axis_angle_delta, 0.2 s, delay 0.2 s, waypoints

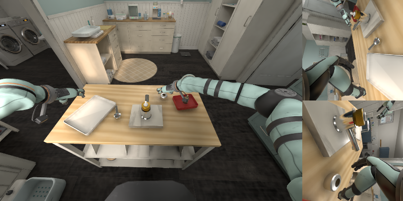R 646 -102 896, 56 -5 -83, 11 99 1, 70, tips 12 -2 105, 18 80 106, 3 81 106. L 491 360 1003, 43 38 -82, -66 75 1, 59, tips 13 -4 104, 18 -75 106, 3 -75 105. Camera 154 -1 1352, 68 -1 -73, -1 -100 0

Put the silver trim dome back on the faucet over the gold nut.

right position: 0.1 -0.1 -1.2; rotation: -0.12 -0.54 0.83 3.9; gripper: 6.9; thumb: 0.0 0.1 0.0; index: 0.0 0.0 0.0; middle: 0.0 0.0 0.0
left position: 0.0 0.1 0.0; rotation: 0.00 -0.23 -0.97 0.3; gripper: 6.0; thumb: 0.0 -0.1 0.0; index: 0.0 0.0 0.0; middle: 0.0 0.1 0.0
